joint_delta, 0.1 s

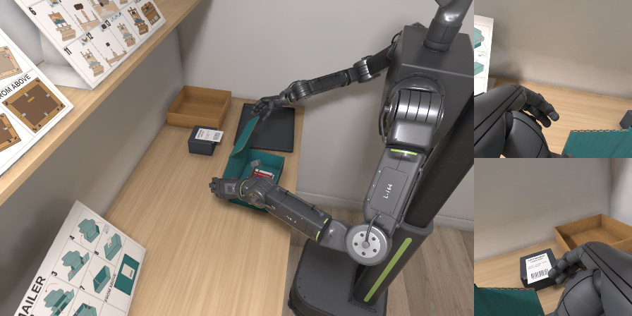R joints 24 44 -51 102 10 -30 107, 549 -118 1005, 29 73 -62, 93 -37 0, 48, tips 12 8 104, 17 69 105, 3 70 105, -10 71 102, -23 70 92. L joints -5 44 -11 104 40 -28 66, 522 271 1005, 39 -69 -61, -87 -50 1, 43, tips 13 -12 104, 18 -67 106, 4 -67 105, -11 -67 102, -23 -69 92. Torso joints 904. Base. Camera 212 898 1763, 28 -67 -69, -92 -40 1

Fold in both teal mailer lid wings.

R498495501498495498500494t500505500i500497500m500499500r500497500l500499500 L500496500500495498501501t500500500i500500500m500500500r500499500l500500500 B500500500
